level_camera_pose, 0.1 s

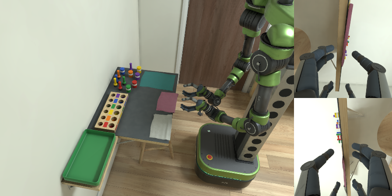R 279 1050 1196, -98 0 19, 0 100 0, 45, tips 0 -32 146, 12 30 147, -12 30 146. L 250 1050 1053, -98 0 20, 0 -100 0, 44, tips 0 31 146, 12 -30 147, -12 -30 147. Base. Camera 1045, 0 69 72, 100 0 0
R570762549402500519500600500045t500500500i500500500m500500500 L563762513402500520500400500044t500500500i500500500m500500500 B500500500

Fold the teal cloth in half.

R570762549402500519500600500044m500501500 Lm500499500 B500446498
